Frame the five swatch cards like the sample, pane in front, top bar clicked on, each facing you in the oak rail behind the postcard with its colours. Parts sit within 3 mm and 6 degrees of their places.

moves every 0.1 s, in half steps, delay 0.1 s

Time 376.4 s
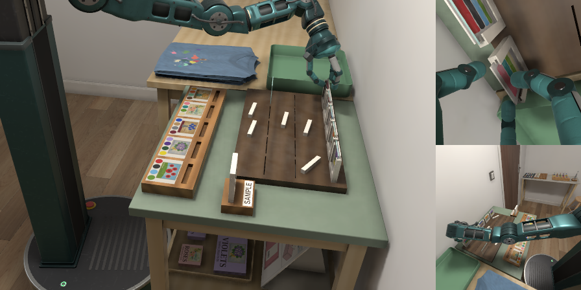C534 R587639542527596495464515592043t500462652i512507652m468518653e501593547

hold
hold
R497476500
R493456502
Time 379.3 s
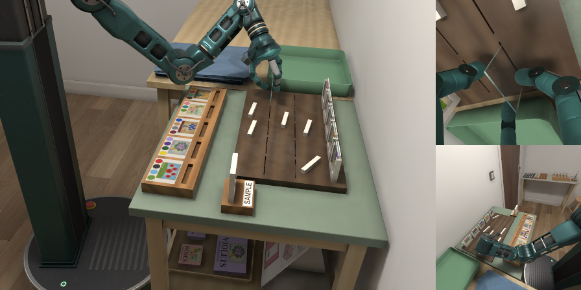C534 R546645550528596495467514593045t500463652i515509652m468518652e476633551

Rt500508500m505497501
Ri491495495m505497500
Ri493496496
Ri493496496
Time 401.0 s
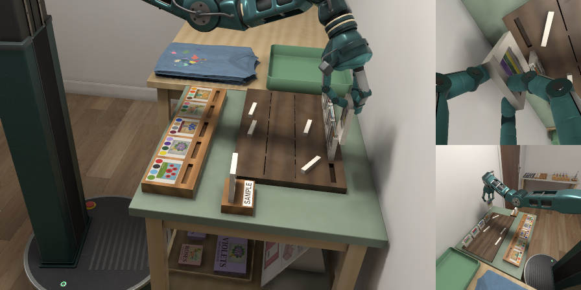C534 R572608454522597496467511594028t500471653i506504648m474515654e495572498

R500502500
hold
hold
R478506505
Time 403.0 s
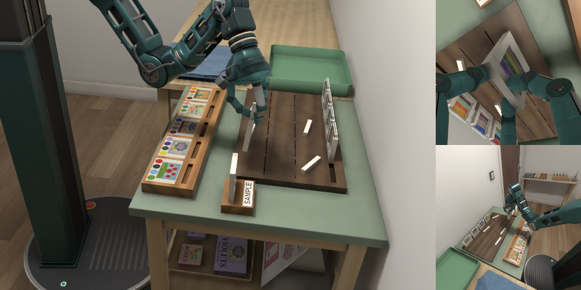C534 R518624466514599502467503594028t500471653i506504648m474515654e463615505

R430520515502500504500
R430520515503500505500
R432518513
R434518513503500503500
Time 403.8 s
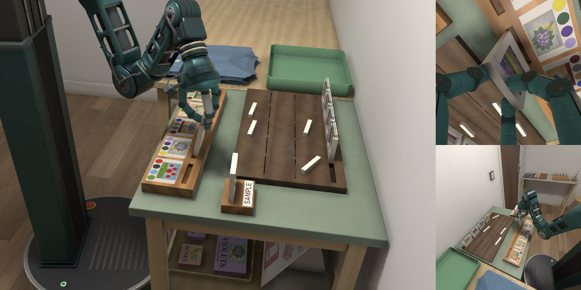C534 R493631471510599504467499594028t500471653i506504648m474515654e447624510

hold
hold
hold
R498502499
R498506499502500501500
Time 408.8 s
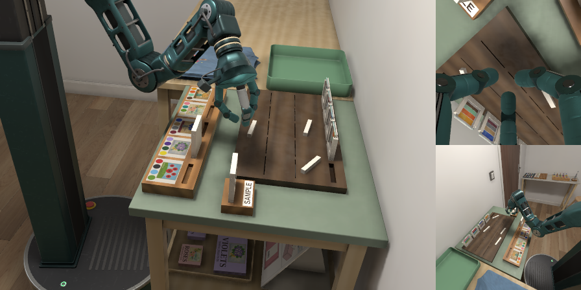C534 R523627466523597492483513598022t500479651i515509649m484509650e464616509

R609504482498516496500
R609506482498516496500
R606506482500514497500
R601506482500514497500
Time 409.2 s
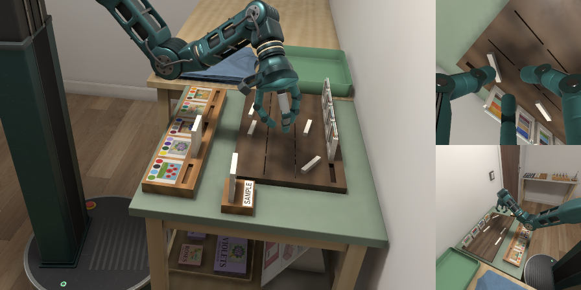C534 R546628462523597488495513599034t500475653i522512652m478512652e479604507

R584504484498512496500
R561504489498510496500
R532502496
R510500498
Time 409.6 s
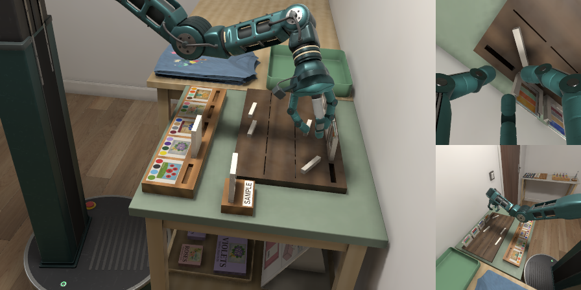C534 R562629459523596486503514599034t500475653i522513652m478513652e489591506

hold
hold
R500502500
R500512500e501510498
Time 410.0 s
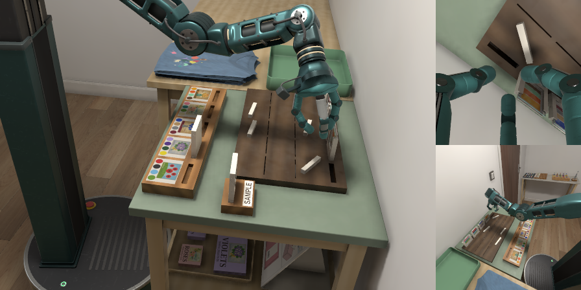C534 R562629459524596486503514599034t500475653i522513652m478513652e488592506

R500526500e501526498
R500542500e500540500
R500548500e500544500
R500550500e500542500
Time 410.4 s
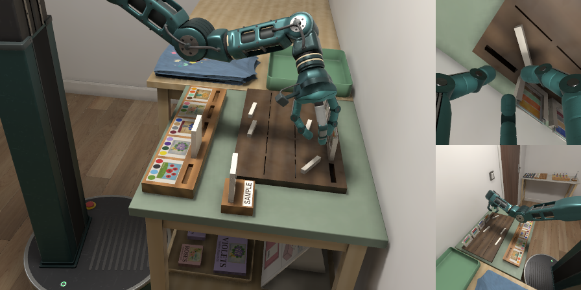C534 R562636459524596486503514599034t500475653i522513652m478513652e488599506

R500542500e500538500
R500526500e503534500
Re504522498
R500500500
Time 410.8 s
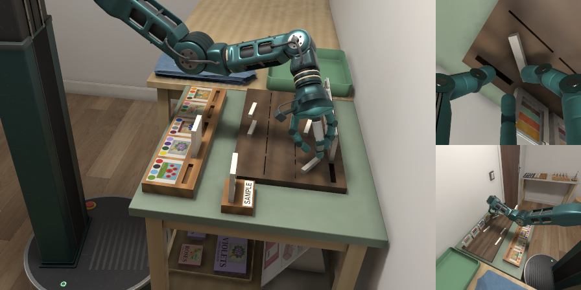C534 R562643459524596486503514599034t500475653i522513652m478513652e488606506

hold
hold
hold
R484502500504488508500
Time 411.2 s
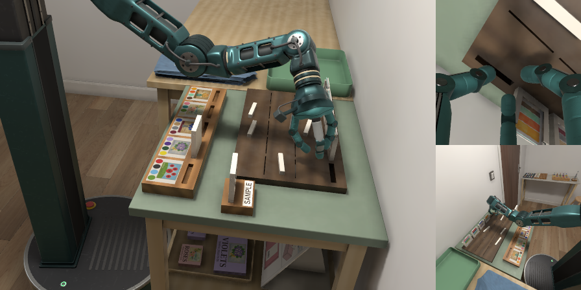C534 R562643459524596486503514599034t500475653i522513652m478513652e488606506

R469504500506476518500
R459504499506472521500
R460504501507472519500
R460506501507472519500
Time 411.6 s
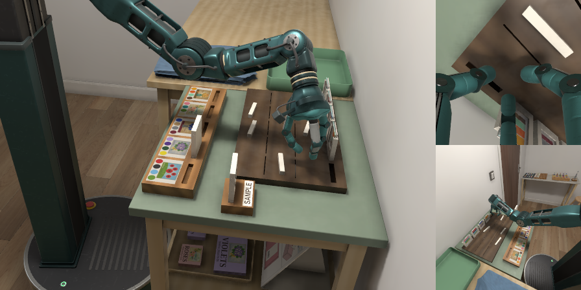C534 R556644459515599492486510599034t500475653i522513652m478513652e486609504

R462506502506470521500
R462506502506470521500
R463504501507474519500
R473502501505484512500
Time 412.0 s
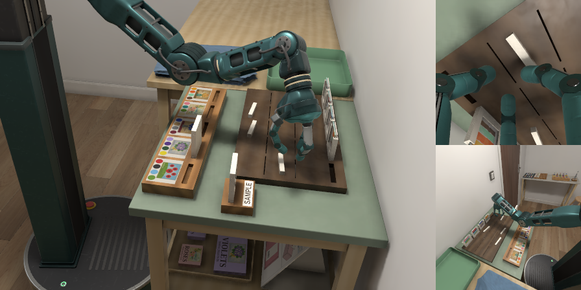C534 R547645460501600499465501594034t500475653i522513652m478513652e483610502

R486502501
hold
R500500500500500500500
hold
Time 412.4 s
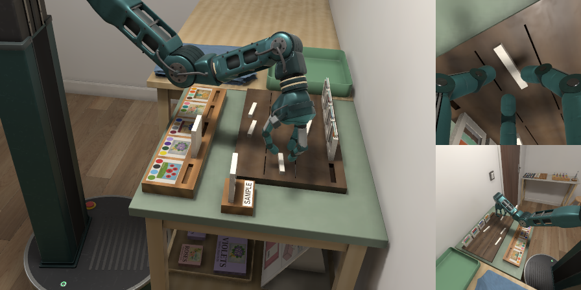C534 R544645460497600501460498592034t500475653i522513652m478513652e483611501

R500500500
R500504500
R499520502500498500500
R499536502
R499542502500498500500
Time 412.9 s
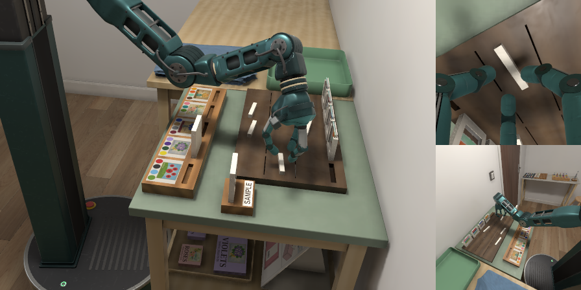C534 R544648460497600501459498591034t500475653i522513652m478513652e482613502

R500538500498498499500
R500524500
R499508502500498500500
hold
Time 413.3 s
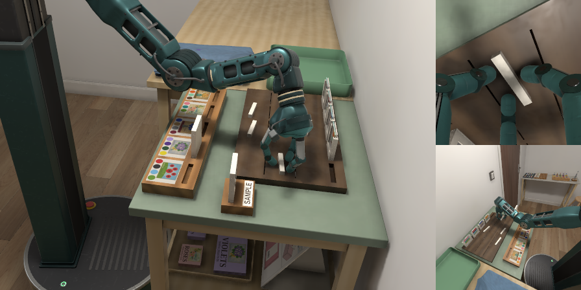C534 R544654460498600500458499591034t500475652i522513652m478513652e480614502

hold
Ri491495500
Ri485491497
Ri484491495
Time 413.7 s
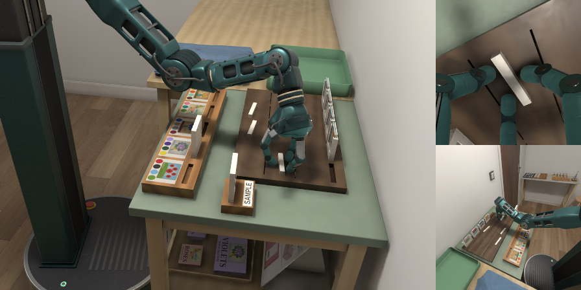C534 R544654460498600500458499591031t500475653i518510653m478513652e480614503

Ri484491493
Ri483490491
Ri482490490
Rm502499500
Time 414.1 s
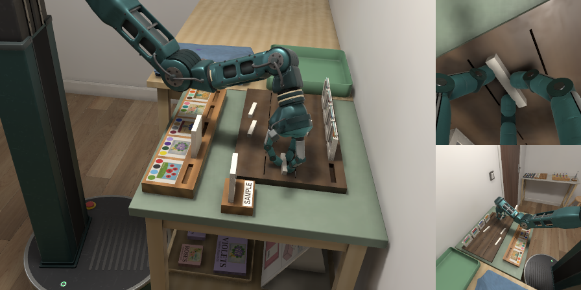C534 R544654460498600500458499591025t500474653i509505651m477513652e480614503

Rt500501500i484491490
hold
Rt500502499m503498499
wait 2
R505480509501502496500
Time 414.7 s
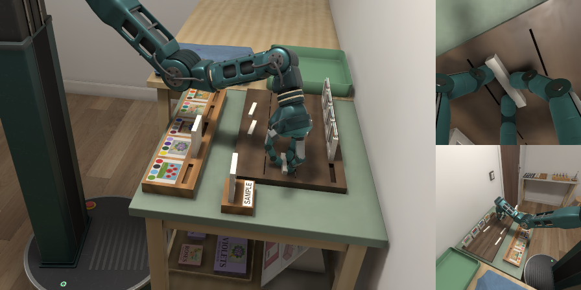C534 R544654460498600500458499591025t500474653i509505651m477513652e480614502

R514458524502502488500
R529454556500504482500
R540464586500504482500
R549472601501504480500
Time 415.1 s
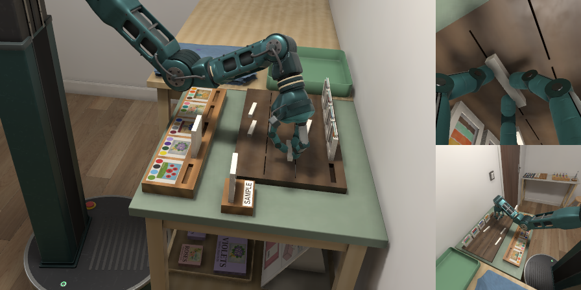C534 R550646471509600500460503592025t500474653i509505651m477513653e481616508

R552474603501504480500
R552476600501504480500
R550474599501504480500
R550474599501504480500
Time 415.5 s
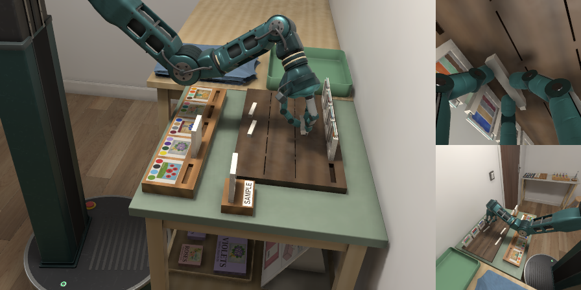C534 R561641492523597500464509593025t500474653i509505651m477513653e483617519

R550474602501504480500
R552474600501504480500
R551476595501504480500
R556484570503502484500
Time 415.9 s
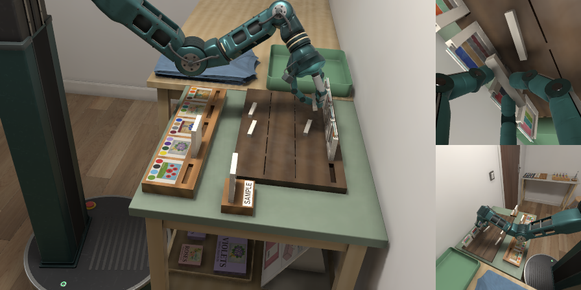C534 R573635513537593499468513594025t500474653i509505651m477513653e487614530

R555492543502502488500
R540496518
R519500505
R506500499
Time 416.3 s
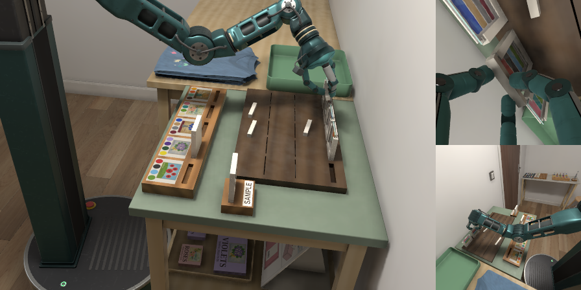C534 R581634519542591500470514594025t500474653i509505651m477513653e490609533

hold
hold
hold
R503504500
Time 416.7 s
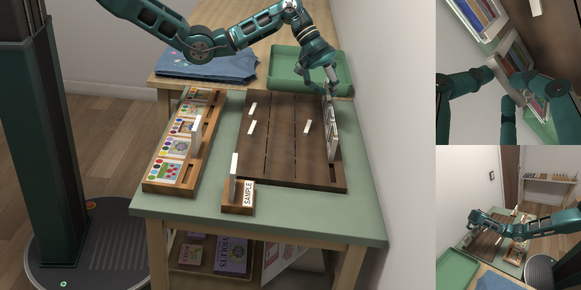C534 R581634519542591500470514594025t500474653i509505651m477513653e490609533

R507508501500500503500
R507508501
R506506499
R504506501
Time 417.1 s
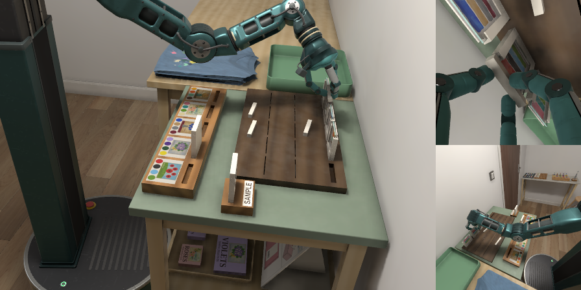C534 R583636519541591500470514594025t500474653i509505651m477513653e491607533

R506504502500500503500
R507502504501500511500
R507502504502500517500
R506504502499498523500
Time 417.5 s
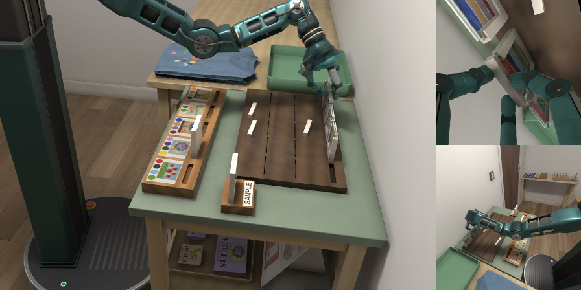C534 R584636520535594501469511594025t500473653i509505651m477513653e495602533

R504504501498498524500
R503502500496500520500
R500502500494500510500
R500502500495500503500
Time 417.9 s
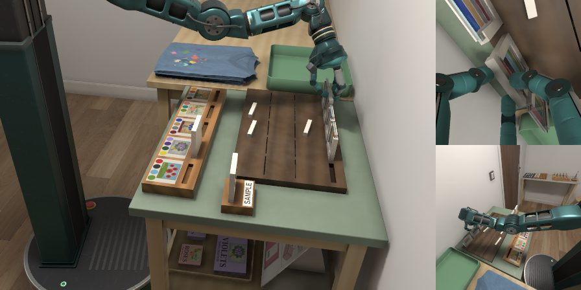C534 R584637520521598498467509594026t500473653i508505651m477513653e500590534

hold
hold
Rt500490500i501500498m492504500
Rt500481499i510506499m486508500
R500502500499500502500t500480498i510506499m486508499
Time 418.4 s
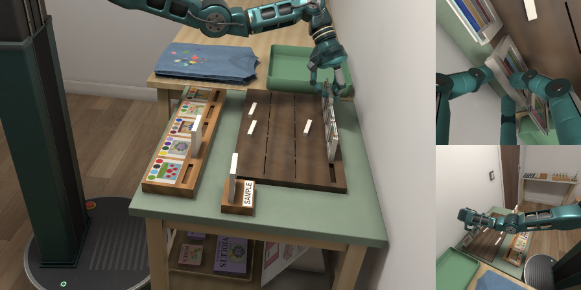C534 R584637520521598497467510594032t500468653i509505650m474515653e500590534

Rt500487498i510506498
R500498500t500503500i508505501m501500500
Rt500510502i504502503m505497501
Rt500511501m506497500
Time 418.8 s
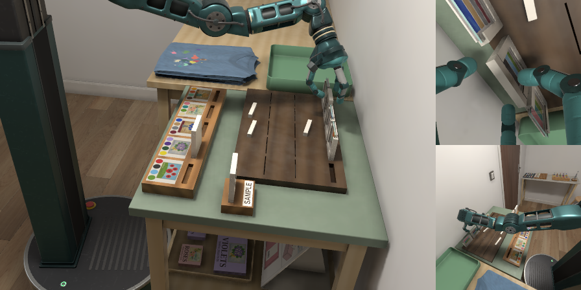C534 R584637520520598496467510594056t500456651i521512649m464521652e501589534

Ri499499502
Rt500503500m502499500
hold
hold
hold
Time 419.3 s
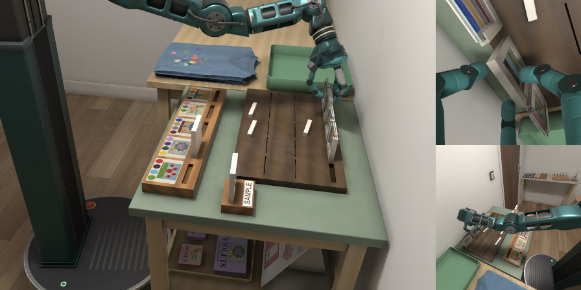C534 R584637520520598497467510594046t500465652i520512652m469518653e501589534

R503498503500500497500
R506494505498500496500
R495488506
R482484506
R478490505
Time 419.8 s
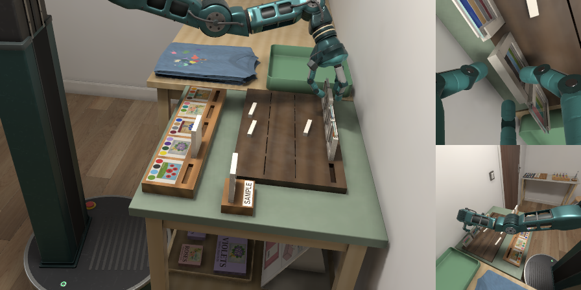C534 R584636520522597496467512594046t500465652i520512652m469518653e499593535

R483500502
R492518501
R497532500
R497538500
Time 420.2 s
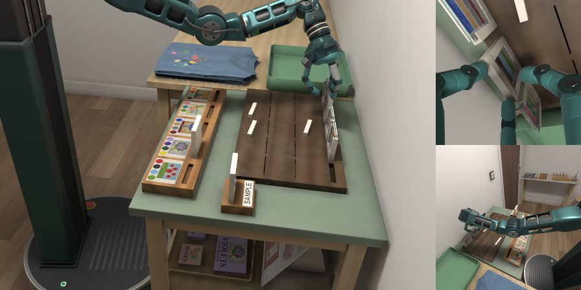C534 R581636521523597496467512594046t500465652i520512652m470518652e498596535

R496546499t500501500
R497546500m501500502
R497544500t500501501m501499503
R498528499m501499504
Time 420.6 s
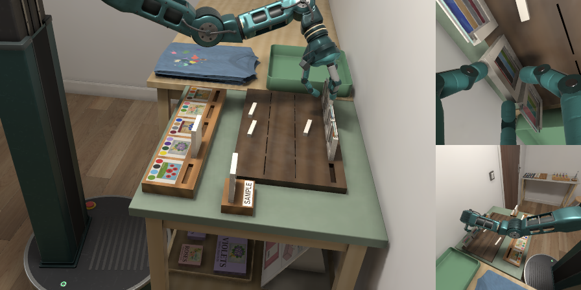C534 R581636521526596495468513594046t500465652i520512652m469518651e497598536

R498514499t500502502m502499504
R501502498
R503494497t500500499m499500498
R511494496m498501496
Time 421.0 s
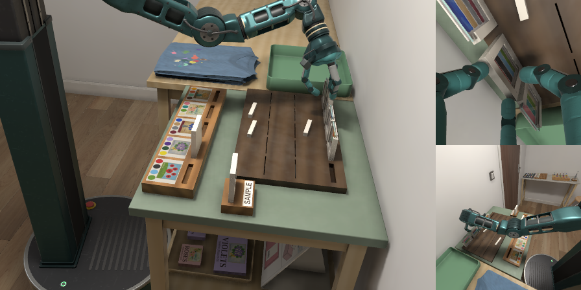C534 R581635521523597497467511594044t500466654i520512652m471517655e498596535

R521496494m496502496
R522502495m499501499
R518510497m500500501
R508518499
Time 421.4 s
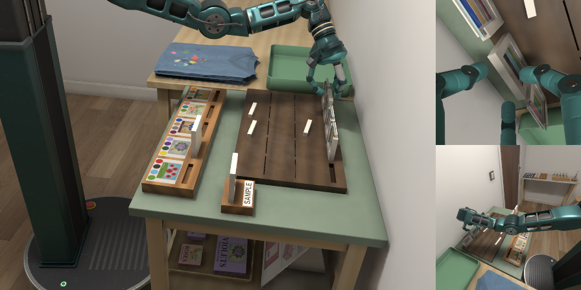C534 R585635520522598496467511594047t500465652i520512652m469518651e501588535

R503520500
R494518501
R490508502
R490504502
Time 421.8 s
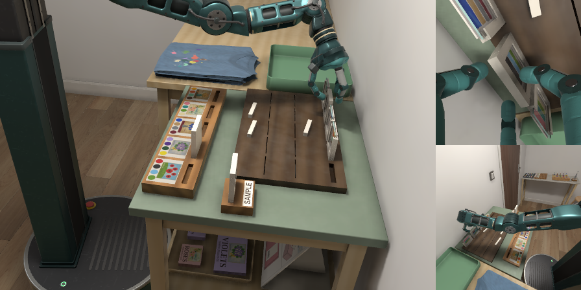C534 R585639520522597496467511594046t500465652i520512652m469518652e500590535

hold
hold
hold
Rt500505500i491495500m505497500
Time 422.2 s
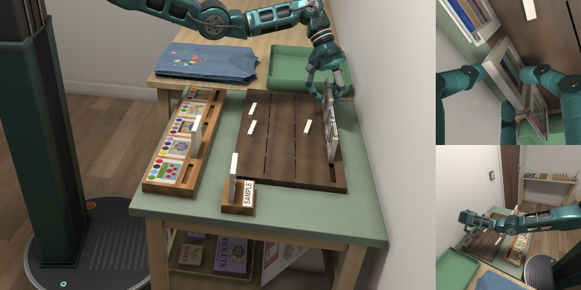C534 R584639520522597496467512594046t500465652i520512652m469518652e500592535

Ri482490492
Ri481489491
Ri482490489
Rt500502500i483490488m503499501
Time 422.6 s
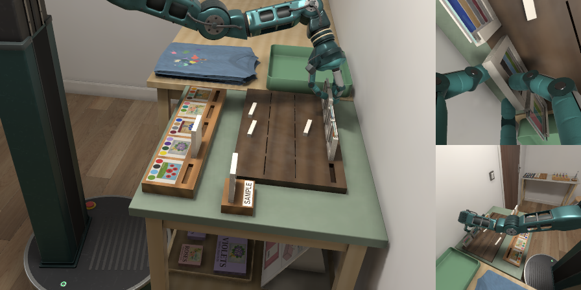C534 R584639520522597496467512594031t500469653i507504648m473516652e500592535

Rt500504500i482489486m504498501
Rt500505500i482489485m506496501
Rt500507499m508495499
R500500500t500507498m509495497
Rt500508497m510494495
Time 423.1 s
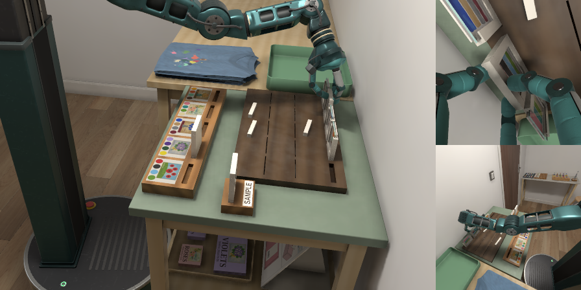C534 R584639520522597496467512594028t500470653i506504648m474515654e500592535

hold
hold
R500494500
R500486500
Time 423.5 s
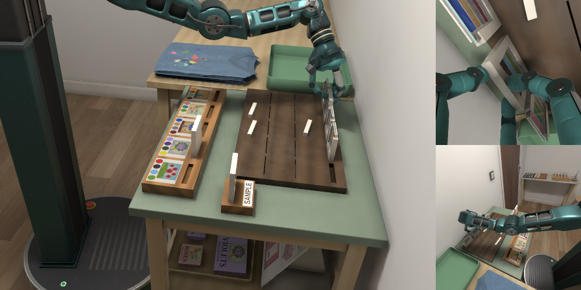C534 R584639520522597496467512594028t500471653i506504648m474515653e500591535

R500480500
R500478500
R500482500
R500490500
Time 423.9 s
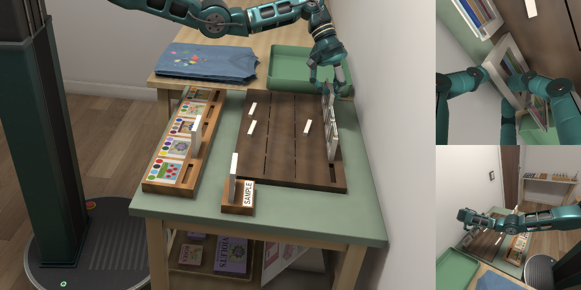C534 R584635520522597496467512594028t500471653i506504648m474515653e500590535

R500496500
hold
hold
R479490503501500496500
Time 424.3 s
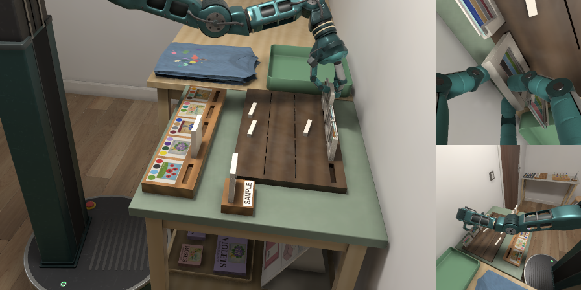C534 R584635520522597496467512594028t500471653i506504648m474515653e500590535

R455482507501500493500
R432480498501500493500
R417478481499500492500
R411486457501500493500
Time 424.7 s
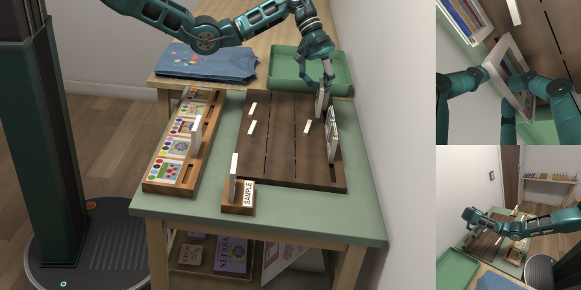C534 R572630520528596496468513594028t500471653i506504648m474515653e491608535

R412494437502500494500
R417500425501502496500
R418500421500502497500
R418500421500500497500
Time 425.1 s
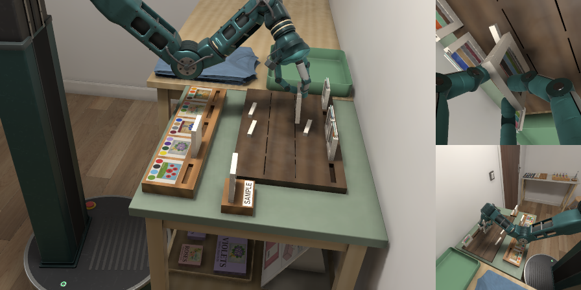C534 R554629505532595497469514594028t500471653i506504647m474515653e480621527

R418500421500500497500
R418500421500500497500
R419500422500500497500
R419502422500500497500
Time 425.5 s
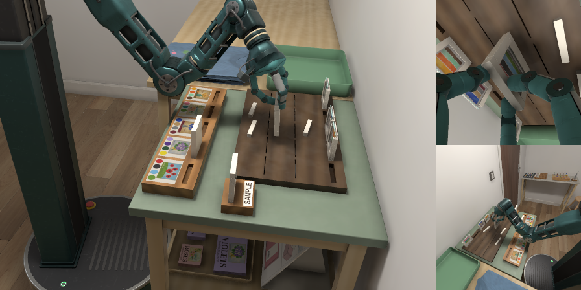C534 R536629489535594497469515594028t500471653i506504647m474515653e470629518

R419500422500502497500
R419500422501502496500
R418500421
R418500424500500497500
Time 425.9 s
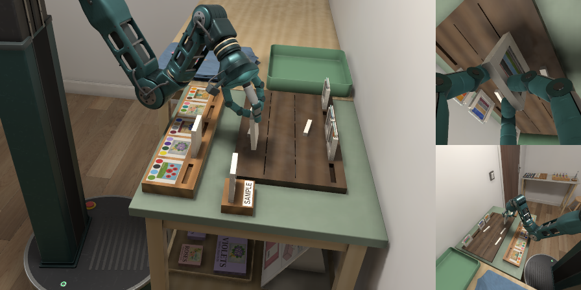C534 R519630472538593497470515594028t500471653i506504647m474515653e459633509

R418500424500500497500
R419500422501500496500
R419500422499502494500
R417502428
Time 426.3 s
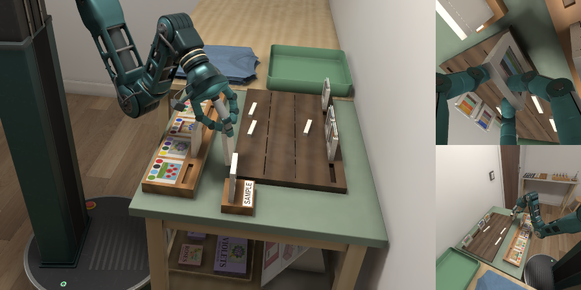C534 R502630456541591497471516594028t500471653i506504647m474515653e448635500

R415502440500500497500
R417506462
R424510488
R443510502
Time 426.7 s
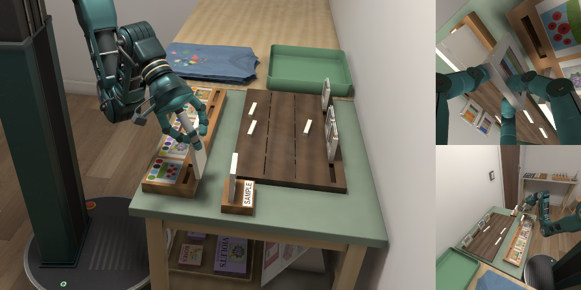C534 R484631447542591497471516594028t500471653i506504647m474515653e438637497

R471504504
R490502502
hold
hold
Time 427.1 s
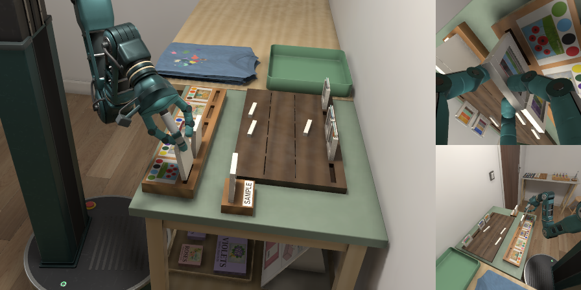C534 R480632448542591497471517594028t500471653i506504647m474515653e436638498

hold
R500502500
R500506497500500497500
R500508497
R497508497
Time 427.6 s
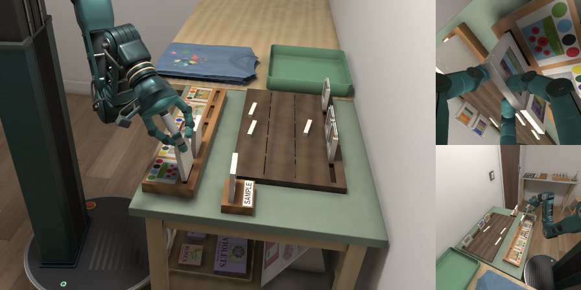C534 R480632447543590497471517594028t500471653i506504647m474515653e435638499

R496506499
R496506499
R498506499
R501506498
